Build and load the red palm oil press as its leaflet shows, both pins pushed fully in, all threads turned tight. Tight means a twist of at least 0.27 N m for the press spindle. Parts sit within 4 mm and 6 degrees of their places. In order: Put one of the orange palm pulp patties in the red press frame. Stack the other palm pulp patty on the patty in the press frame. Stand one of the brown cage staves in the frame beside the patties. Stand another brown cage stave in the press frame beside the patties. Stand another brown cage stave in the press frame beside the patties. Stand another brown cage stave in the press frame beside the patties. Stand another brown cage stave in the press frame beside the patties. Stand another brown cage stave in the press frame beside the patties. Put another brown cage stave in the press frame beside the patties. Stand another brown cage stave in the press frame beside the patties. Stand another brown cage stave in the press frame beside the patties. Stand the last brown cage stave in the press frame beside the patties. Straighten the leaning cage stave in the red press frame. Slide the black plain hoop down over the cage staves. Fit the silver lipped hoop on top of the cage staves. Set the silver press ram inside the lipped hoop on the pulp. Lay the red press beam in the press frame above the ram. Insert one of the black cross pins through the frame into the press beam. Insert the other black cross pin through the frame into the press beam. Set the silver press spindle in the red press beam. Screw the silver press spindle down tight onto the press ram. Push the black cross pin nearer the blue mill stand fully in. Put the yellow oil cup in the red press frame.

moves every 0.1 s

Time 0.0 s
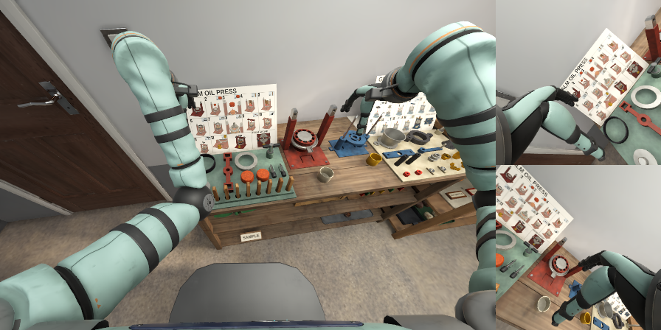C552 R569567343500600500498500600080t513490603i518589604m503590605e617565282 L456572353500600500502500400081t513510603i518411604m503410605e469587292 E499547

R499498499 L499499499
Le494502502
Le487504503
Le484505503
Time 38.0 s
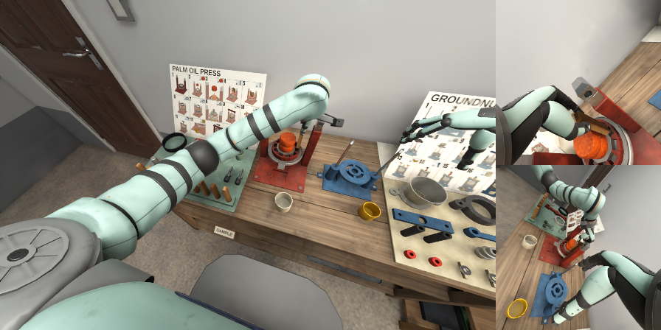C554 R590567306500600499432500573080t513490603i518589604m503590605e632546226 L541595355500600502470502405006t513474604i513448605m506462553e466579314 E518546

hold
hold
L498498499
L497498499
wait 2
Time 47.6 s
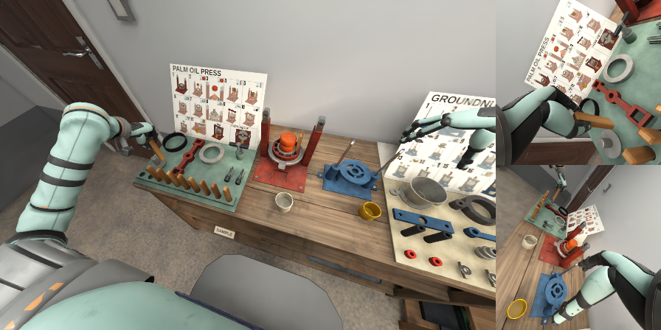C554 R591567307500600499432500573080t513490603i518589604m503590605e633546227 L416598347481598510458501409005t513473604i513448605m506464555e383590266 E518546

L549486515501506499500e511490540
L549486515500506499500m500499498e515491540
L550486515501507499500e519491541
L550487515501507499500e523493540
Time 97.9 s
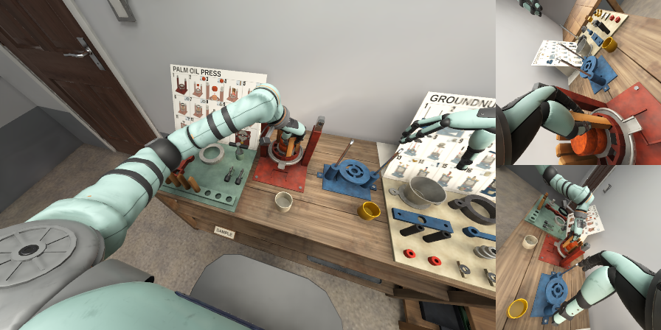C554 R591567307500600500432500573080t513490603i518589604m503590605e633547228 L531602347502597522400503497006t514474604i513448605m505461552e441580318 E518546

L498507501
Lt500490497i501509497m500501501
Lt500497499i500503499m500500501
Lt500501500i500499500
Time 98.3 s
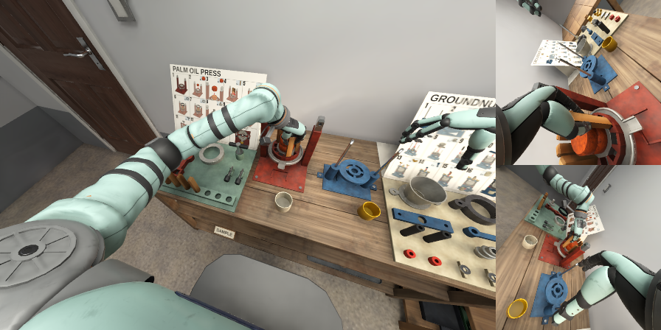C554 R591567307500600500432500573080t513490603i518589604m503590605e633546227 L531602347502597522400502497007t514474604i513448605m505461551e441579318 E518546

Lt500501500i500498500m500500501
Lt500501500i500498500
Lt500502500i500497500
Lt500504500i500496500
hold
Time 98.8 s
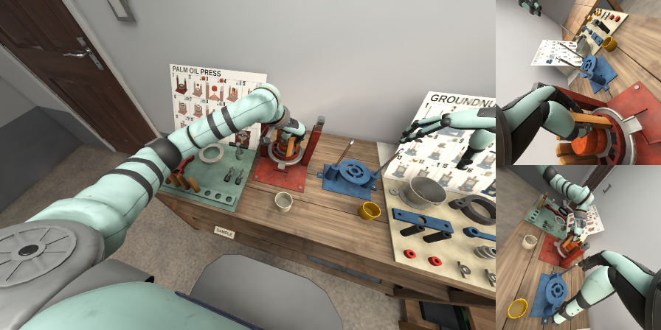C554 R591567307500600500432500573080t513490603i518589604m503590605e633546227 L531602347502597522400503497012t514478604i513445605m506461550e440579317 E518546

hold
Lt500501500m500501503
L498504500
L497493497
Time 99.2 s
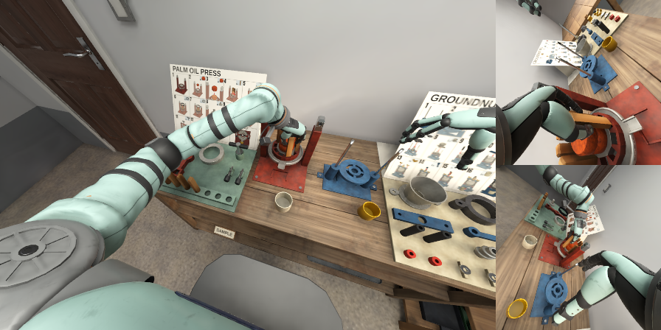C554 R591567307500600499432500573080t513490603i518589604m503590605e633546227 L531602347501597522400502497015t514480604i513443605m506462551e440579317 E518546

L496480494500500500500t499499500i500499500m500501513e500493503
L492474492503501499500m500501508
L485478490505502499500
L472487488508504499500m500500502
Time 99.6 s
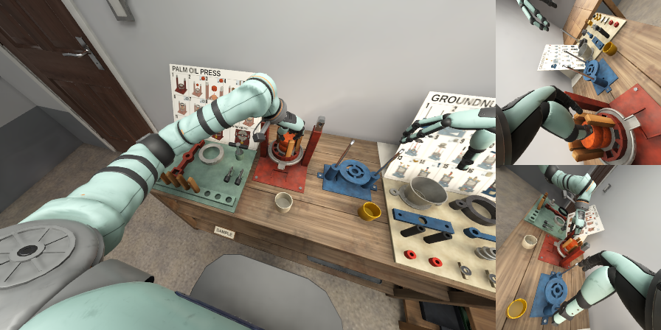C554 R590567306500600499432500573080t513490603i518589604m503590605e632546226 L526593343503596528400503499014t513479604i513442605m506463560e436576318 E518546

L459495487510505499500
L451502488510505498500m500500502
L448507489510505499500
L447510488510505499500e447511469
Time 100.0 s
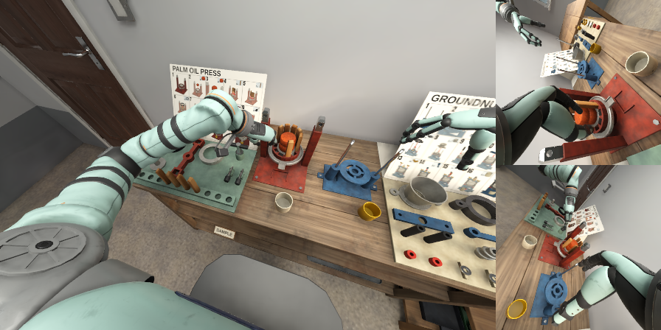C554 R591567306500600500432500573080t513490603i518589604m503590605e633546226 L505594338508590543400505508014t513479604i513442605m506463562e415579310 E518546

L447511488510505499500e447510462
L448511488509505499500e448503458
L448511489509505499500e449498453
L448512489510505499500e453494448
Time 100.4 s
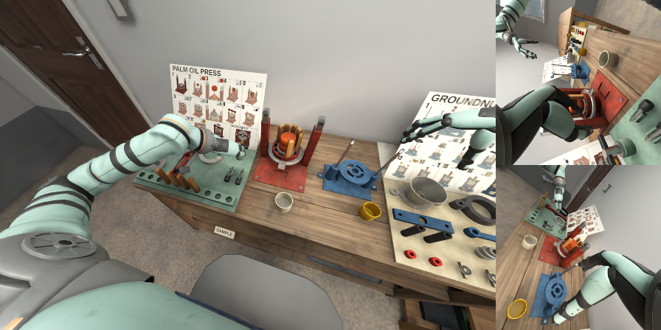C554 R591567306500600500432500573080t513490603i518589604m503590605e633546226 L482599333514582555402506516014t513479604i513442605m506463562e392581291 E518546

L448513488510505499500e457490443
L449513487510504499500e463487440
L449512485511504499500e470486437
L450512481510505499500e477489434
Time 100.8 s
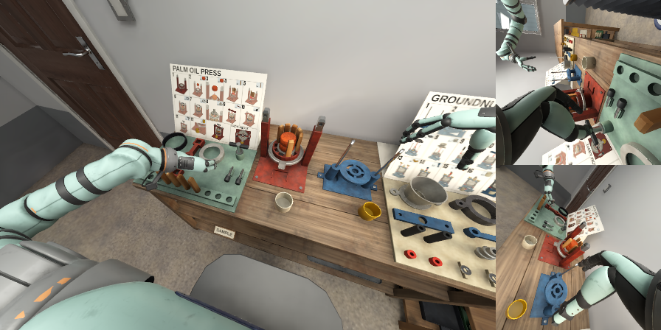C554 R591567306500600499432500573080t513490603i518589604m503590605e633546227 L461604327521572566403505525014t513479604i513442605m506463562e375576263 E518546

L453511479510504499500e487495434
L462509480509503500500e496501443
L472507483507502500500
L484504491
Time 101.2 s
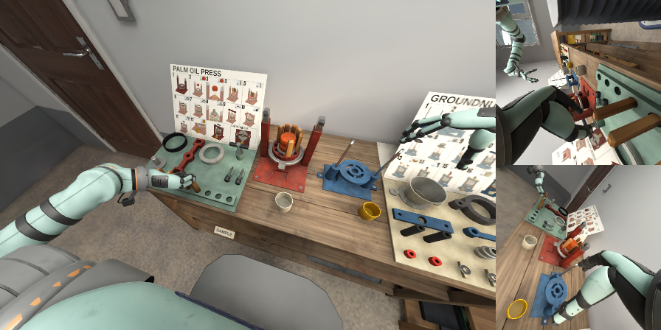C554 R591567307500600500432500573080t513490603i518589604m503590605e633546227 L447608319525564573405503530014t513479604i513442605m506463562e372576238 E518546

hold
L499500500
hold
hold
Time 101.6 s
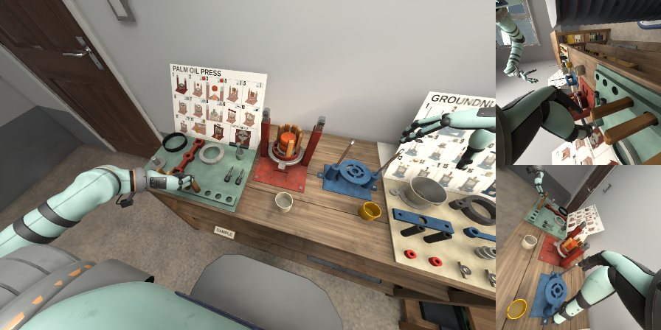C554 R591567307500600499432500573080t513490603i518589604m503590605e633546227 L446608319524564573405502530014t513479604i513442605m506463562e372576236 E518546

hold
hold
hold
L500500499
hold
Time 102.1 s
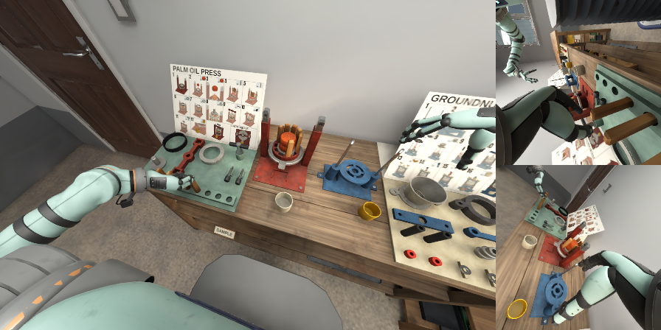C554 R591567307500600499432500573080t513490603i518589604m503590605e633546227 L446608319524564573405502530014t513479604i513442605m506463562e373576236 E518546

hold
L500498499
hold
L500500499t500498500i500501500
L501507499t500497500
L501514499500501501500t500493498i500505499m500500498
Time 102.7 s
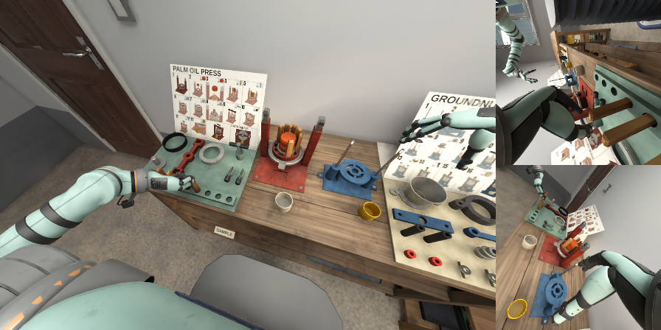C554 R591567307500600499432500573080t513490603i518589604m503590605e633546227 L446610319524564573404503530012t513478604i513442605m506463562e373577236 E518546

L501516499t500501500i500500501m499500500
L501515498t500497500i500502500
L500509498t500503501i500499501m500500501
Lt500499500i500503499
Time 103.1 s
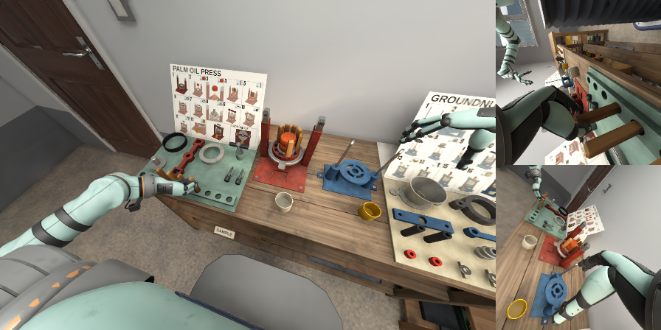C554 R591567307500600499432500573080t513490603i518589604m503590605e633546227 L447616319524564573405502530009t513475604i513444605m505464562e375580236 E518546

Lt500502500i499500500
Lt500498500i500502500
Lt500496500i500503500
Li500504500
Lt500496500i500504500
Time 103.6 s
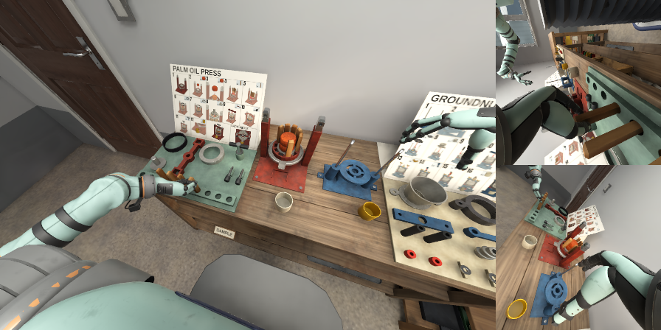C554 R591567307500600499432500573080t513490603i518589604m503590605e633546227 L447617319524565572405502530005t513473604i513447605m505464562e375580236 E518546

Lt500496500i500504500
Li501504500
Lt500501500i500502500
Lt500497499i500504499
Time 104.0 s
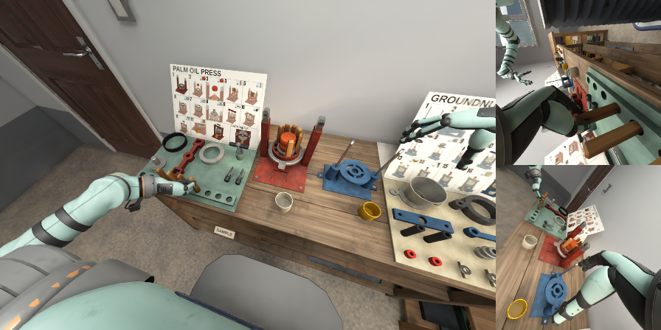C554 R591567307500600499432500573080t513490603i518589604m503590605e633546227 L447617319524565572405502530003t513471605i513449606m505463562e375580236 E518546

Lt501492497i501508497m500500498
Lt501490497m500500497
L500497499t501490497i502509497
L500487500m500500497
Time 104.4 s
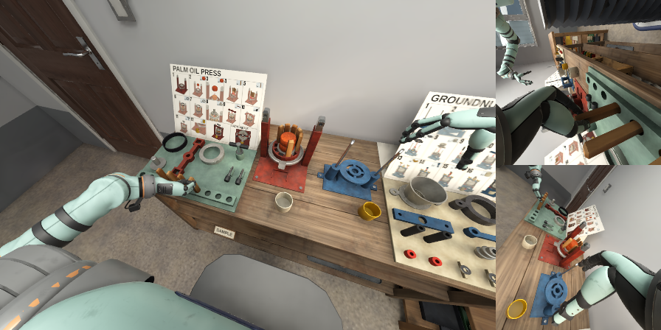C554 R591567307500600499432500573080t513490603i518589604m503590605e633546227 L447616319524565572405502530001t513470604i513450605m506463560e375580236 E518546

L501477501m500500497
L506476505
L513479511
L525483518m500500497
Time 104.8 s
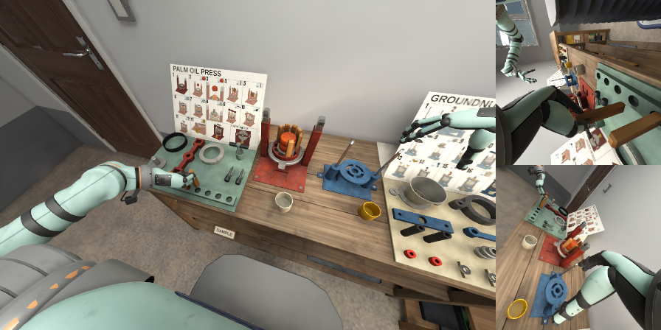C554 R591567307500600499432500573080t513490603i518589604m503590605e633546227 L450607322524565572405501530001t513470604i514450605m506463557e372575243 E518546

L537485523
L544487522e514512556
L548488518m500499498e523522553
L550488513e530525551
